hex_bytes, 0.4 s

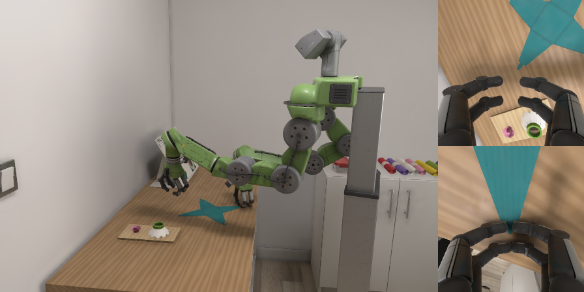R 118 659 1592, 2 100 1, -36 0 93, 6, tips 18 -12 130, 18 10 130, -18 6 130, -18 -6 130. L -192 536 1458, -4 96 26, 80 18 -57, 24, tips 18 20 130, 18 -20 131, -18 -20 131, -18 20 131. Base. Camera 657, 0 22 97, 100 0 0

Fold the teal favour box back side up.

800800800800800800FFF8008008008008008008008008008008008008648189466086C2CC5CE9800800800800800800800800800800800800800800800
